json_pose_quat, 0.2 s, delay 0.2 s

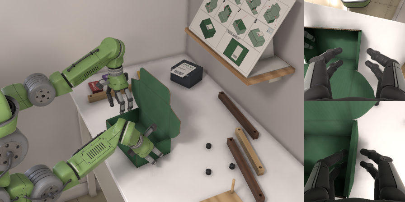R 609 -116 45, 56 15 -81, 10 -99 -11, 30, tips 18 -24 147, 18 23 146, -18 22 147, -18 -25 147. L 613 112 127, 0 -14 -99, 0 99 -14, 59, tips 18 38 147, 18 -38 147, -18 -38 147, -18 38 147. Base. Camera -39 -1045 1125, 46 66 -59, 82 -57 0
{"right": {"position": [0.609, -0.116, 0.045], "rotation": [0.069, -0.951, -0.033, -0.299], "gripper": 0.030, "thumb": [0.018, -0.024, 0.147], "index": [0.018, 0.023, 0.146], "middle": [-0.018, 0.022, 0.147], "ring": [-0.018, -0.025, 0.147]}, "left": {"position": [0.613, 0.112, 0.127], "rotation": [0.001, 0.000, 0.998, -0.068], "gripper": 0.059, "thumb": [0.018, 0.038, 0.147], "index": [0.018, -0.038, 0.147], "middle": [-0.018, -0.038, 0.147], "ring": [-0.018, 0.038, 0.147]}, "base": [0.000, 0.000, 0.000]}

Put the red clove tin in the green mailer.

{"right": {"position": [0.606, -0.115, 0.065], "rotation": [0.067, -0.952, -0.026, -0.299], "gripper": 0.031, "index": [0.018, 0.024, 0.146], "middle": [-0.018, 0.023, 0.147], "ring": [-0.018, -0.024, 0.147]}, "left": {"gripper": 0.060, "index": [0.018, -0.037, 0.147]}}
